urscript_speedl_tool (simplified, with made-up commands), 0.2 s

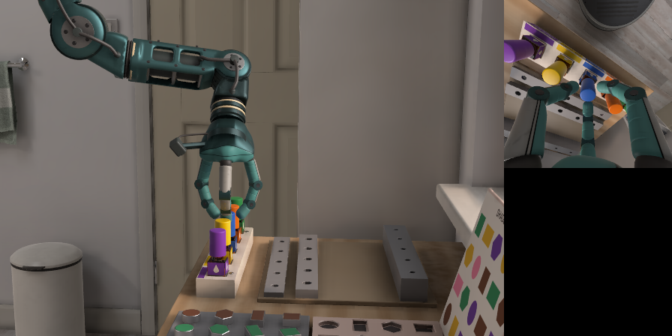R -42 323 1259, -1 100 0, 4 0 100, 34, tips 0 -26 153, 22 13 152, -22 13 152. Base. Camera 422, 0 19 98, 100 0 0

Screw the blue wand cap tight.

speedl(in_tool([0.000, 0.002, 0.002, 0.00, 0.00, -1.97]), a=5)
rq_move(197)
set_thumb([0.000, 0.000, 0.000])
set_index([0.000, 0.000, 0.000])
set_middle([0.000, 0.000, 0.000])
set_base([0.000, 0.000, 0.00])
